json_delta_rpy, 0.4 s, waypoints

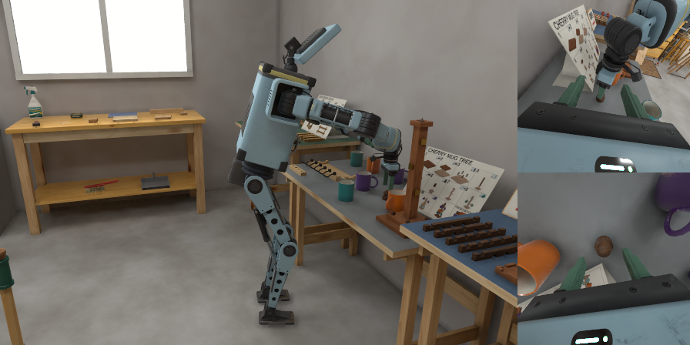R 543 -149 75, 0 0 -100, 3 100 0, 66. L 533 -4 246, 24 -92 -31, -97 -25 1, 66. Base. Camera -200 -1937 706, 5 95 -29, 100 -6 0

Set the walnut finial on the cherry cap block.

{"right": {"position": {"x": -0.8, "y": 0.4, "z": -61.0}, "rotation": {"roll": 0.2, "pitch": 0.4, "yaw": 0.5}}, "left": {"position": {"x": -0.1, "y": -0.1, "z": 0.0}}, "base": {"forward": 0.0, "left": -0.1, "turn_left": 0.0}}
